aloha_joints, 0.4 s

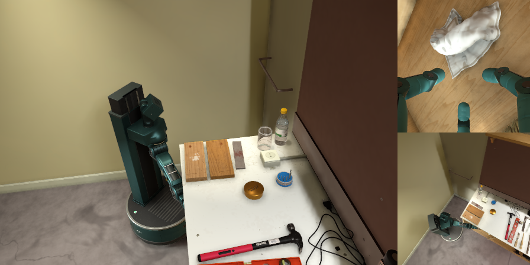R joints 28 70 40 72 -80 113, 736 -138 614, 41 42 -81, -55 -59 -59, 60, tips 0 -38 153, 33 19 153, -33 19 153. Torso joints 154. Camera 1252 -1067 2096, -49 62 -61, 82 57 -7
[0.489, 1.218, 0.699, 1.248, -1.404, 1.965, 0.40, 0.000, -0.038, 0.153, 0.033, 0.019, 0.153, -0.033, 0.019, 0.153, 0.154]

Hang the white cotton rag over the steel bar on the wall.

[0.361, 1.284, 0.494, 1.187, -1.230, 1.902, 0.41, 0.000, -0.038, 0.153, 0.033, 0.019, 0.153, -0.033, 0.019, 0.153, 0.154]
